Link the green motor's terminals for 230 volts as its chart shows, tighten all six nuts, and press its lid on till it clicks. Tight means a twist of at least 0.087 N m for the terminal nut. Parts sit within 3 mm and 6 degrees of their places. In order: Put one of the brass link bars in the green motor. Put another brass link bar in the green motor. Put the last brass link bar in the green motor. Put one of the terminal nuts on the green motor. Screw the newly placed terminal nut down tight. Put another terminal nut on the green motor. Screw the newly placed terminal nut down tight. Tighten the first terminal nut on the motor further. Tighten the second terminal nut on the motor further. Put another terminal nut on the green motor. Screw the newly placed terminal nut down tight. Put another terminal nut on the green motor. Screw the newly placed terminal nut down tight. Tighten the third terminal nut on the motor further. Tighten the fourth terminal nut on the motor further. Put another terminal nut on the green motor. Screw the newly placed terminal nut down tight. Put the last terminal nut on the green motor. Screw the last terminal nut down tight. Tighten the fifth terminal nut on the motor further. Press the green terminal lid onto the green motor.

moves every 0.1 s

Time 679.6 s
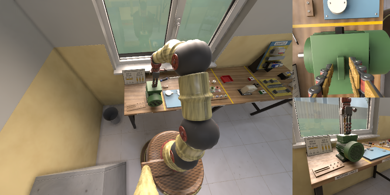C559 R522675398501600500512500401032e538547313

R501466500
R501464499
R501465500
R501470500
R501475500
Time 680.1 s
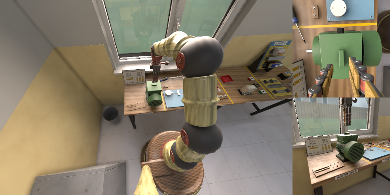C559 R522659398501600500512500401032e539541307

R501481499
R501488499
hold
hold
hold
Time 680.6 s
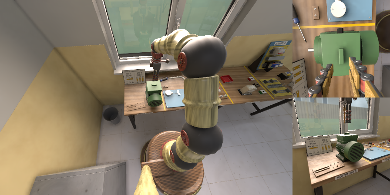C559 R522655398501600500512500401032e540540305

hold
hold
hold
hold
hold
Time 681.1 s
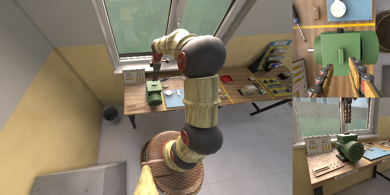C559 R522655398501600500512500401032e540540305

done
